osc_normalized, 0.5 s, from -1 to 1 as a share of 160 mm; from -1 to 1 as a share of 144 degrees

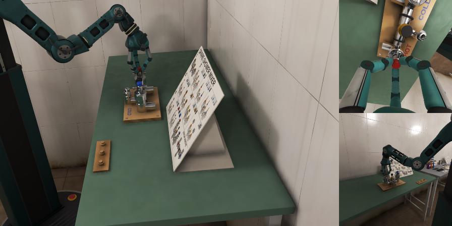R 265 464 994, -1 1 -100, -87 -50 0, 17, tips 0 -15 151, 16 9 152, -15 9 152. Base. Camera 1234 -488 1544, -56 66 -50, 78 63 -5

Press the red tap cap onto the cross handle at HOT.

[0.000, 0.000, 0.000, 0.000, 0.000, 0.000, 0.65, 0.000, -0.033, 0.001, 0.029, 0.020, -0.001, -0.026, 0.020, 0.001, 0.000, 0.000, 0.000]
